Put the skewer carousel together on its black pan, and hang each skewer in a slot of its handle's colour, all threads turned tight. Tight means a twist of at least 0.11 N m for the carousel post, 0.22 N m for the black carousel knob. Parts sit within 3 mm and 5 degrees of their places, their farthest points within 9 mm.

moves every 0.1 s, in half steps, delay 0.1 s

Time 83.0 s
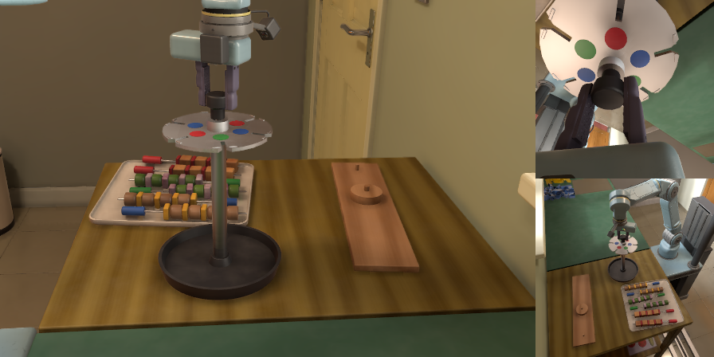C525 R488562439501600500587499450031e418524400

R488500492500598500500
R489502494500586500500
R491502496500566500500
R496500499500534500500
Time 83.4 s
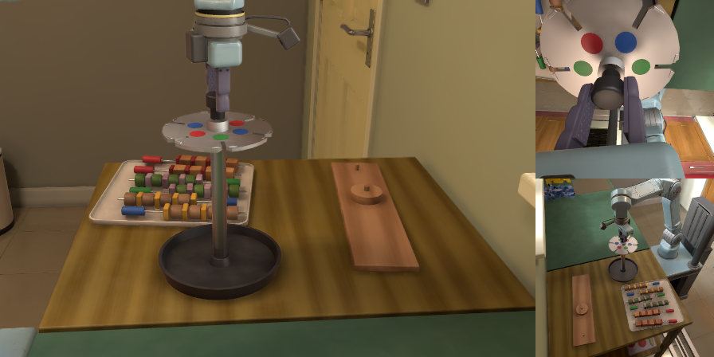C525 R486562437501600500532500405031e414523401

R498500500500510500500
hold
hold
R500500500500500500515
hold
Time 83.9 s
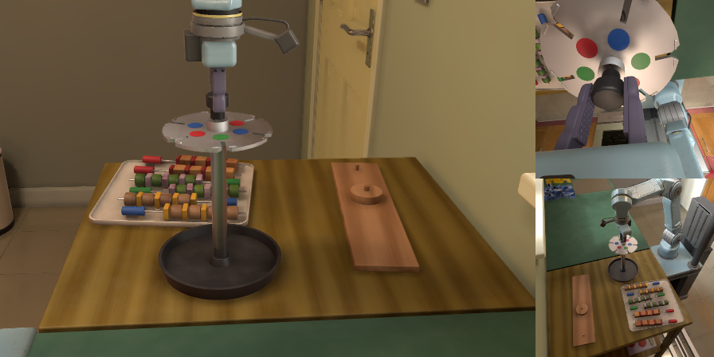C525 R486562437500600500517500401031e413523401

hold
hold
R500500498500492500500
R507500494500464500500
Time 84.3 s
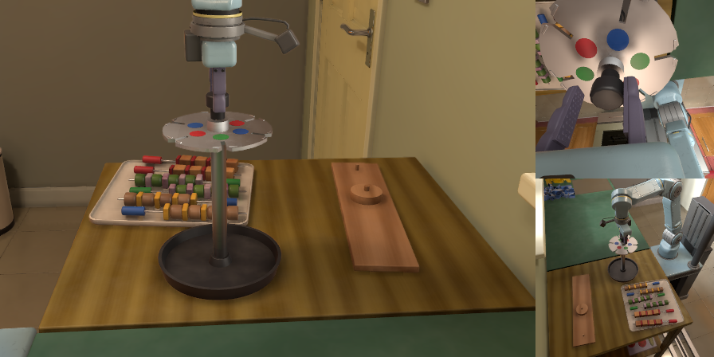C525 R486562437501600500517500401046e414523401

R513500493500436500500
R516500501500414502500
R514500509500404502500e525508495
R513502516500398500500
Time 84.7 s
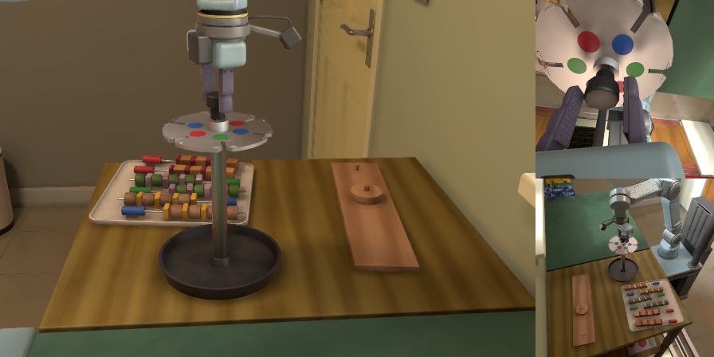C525 R488562436500600500557500418046e416523401

R512500516500398500500
R506500519500396500500
R504502520500396500500
R500500518500394500500
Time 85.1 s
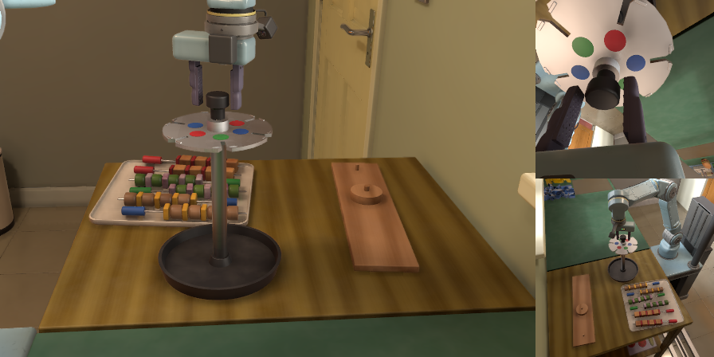C525 R490562440501600500598499481046e420525400

R494500520500394500500
R492500518500394500500
R489500515500394500500
R486500513500392500500
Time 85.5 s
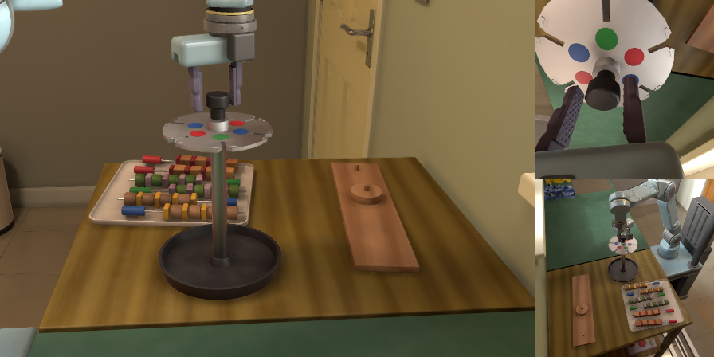C525 R489562444501600500582499557046e422525400

R482500510500394500500
R479500506498394500500e497498486
R480500502498396500500
R483500497500396500500
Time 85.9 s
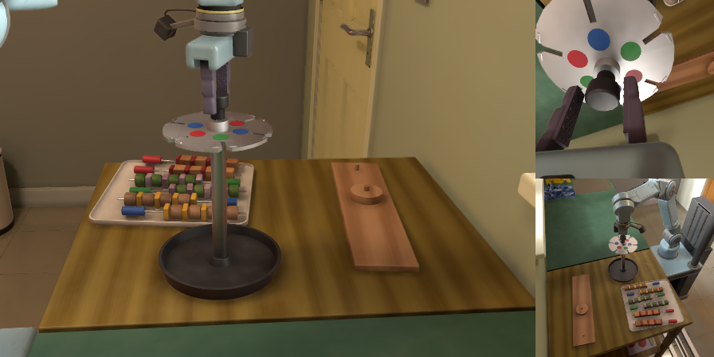C525 R485562446501600500515500599046e421525398

R481500496500398500500
R482500492500398500500
R485500489500398502500
R489500486500400502500
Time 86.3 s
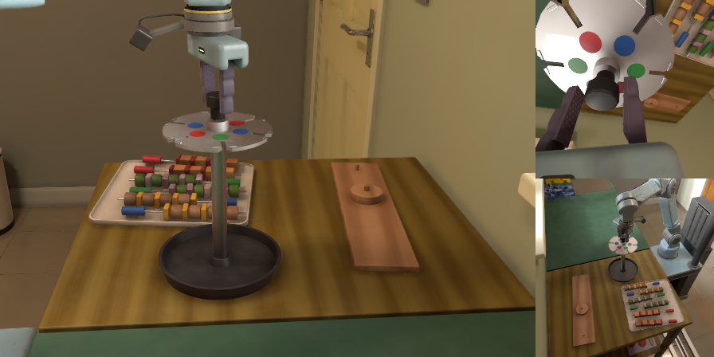C525 R482562445501600500441500581046e418524395

R490500484500400500500
R492500483500400500500
R496498482500402500500
R500500482500404500500e500498480
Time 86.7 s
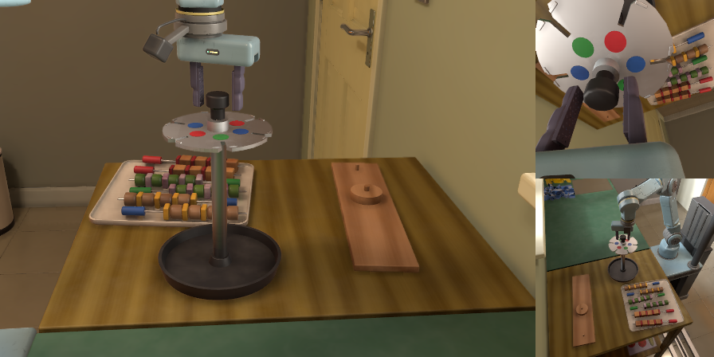C525 R479562442500600500402500518046e416523392

R504500481500402500500
R508500482500402500500
R511500485500402502500
R512500487500402502500
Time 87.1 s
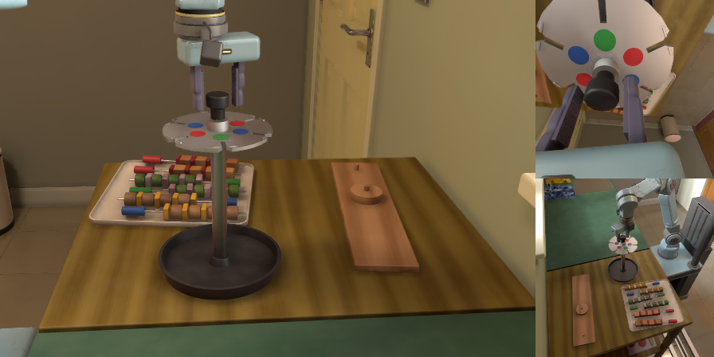C525 R480563438500600500415500448046e417523388

R514500491502408500500
R514500499502420500460
R511500504500446500460
R508502507500478500460
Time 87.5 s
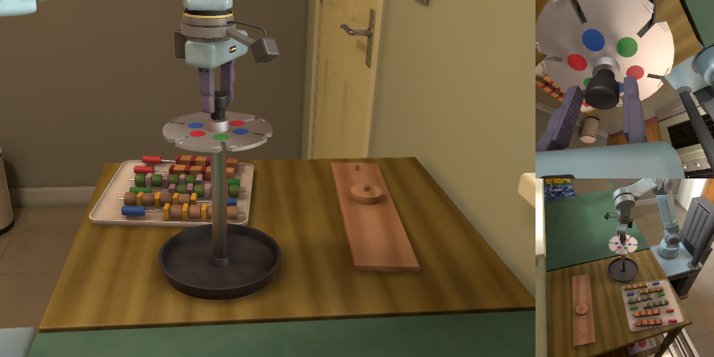C525 R483562436500600500467500406045e421524386

R501500504500496500463
hold
hold
hold
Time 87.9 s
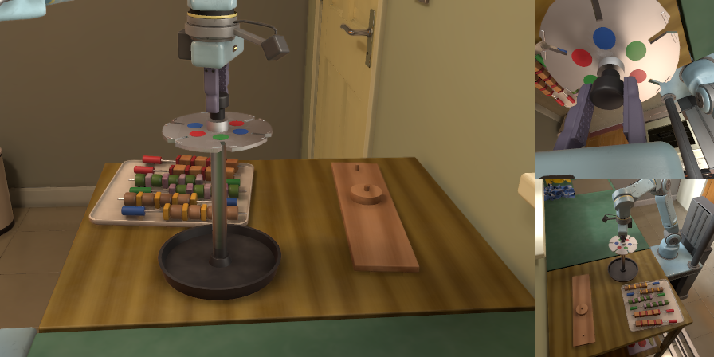C525 R484563437500600500477500403031e422525386

hold
R496500501500528500500
R493500504500558500500
R491500506500580500500
